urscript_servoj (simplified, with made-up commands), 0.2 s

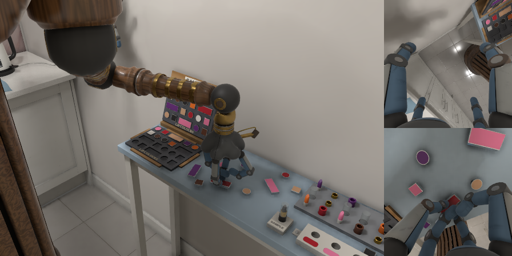R joints -46 64 113 131 125 91 -93, 423 -396 26, 0 -1 -100, -100 -5 0, 8, tips 0 -10 178, 34 0 132, 0 17 178, 17 0 149. L joints 54 99 -87 110 -80 90 -34, 642 258 328, 0 0 -100, 0 -100 0, 195, tips 0 110 179, 110 0 179, 0 -110 179, -110 0 179. Torso joints 417. Base. Camera -353 -693 709, 76 39 -52, 46 -89 0
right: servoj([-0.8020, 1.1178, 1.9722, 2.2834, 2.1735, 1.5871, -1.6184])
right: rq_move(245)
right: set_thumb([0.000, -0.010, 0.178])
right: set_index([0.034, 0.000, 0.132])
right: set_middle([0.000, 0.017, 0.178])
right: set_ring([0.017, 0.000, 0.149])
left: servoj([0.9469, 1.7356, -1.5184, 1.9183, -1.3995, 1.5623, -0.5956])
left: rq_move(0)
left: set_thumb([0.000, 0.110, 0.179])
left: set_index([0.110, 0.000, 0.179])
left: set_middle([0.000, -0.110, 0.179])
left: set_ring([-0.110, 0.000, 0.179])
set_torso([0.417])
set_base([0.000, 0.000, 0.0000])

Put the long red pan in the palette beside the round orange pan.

right: servoj([-0.8012, 1.1206, 1.9658, 2.2864, 2.1637, 1.5910, -1.6190])
right: rq_move(255)
right: set_thumb([0.000, -0.004, 0.175])
right: set_index([0.035, 0.000, 0.132])
right: set_middle([0.000, 0.009, 0.173])
set_base([0.000, 0.000, 0.0003])
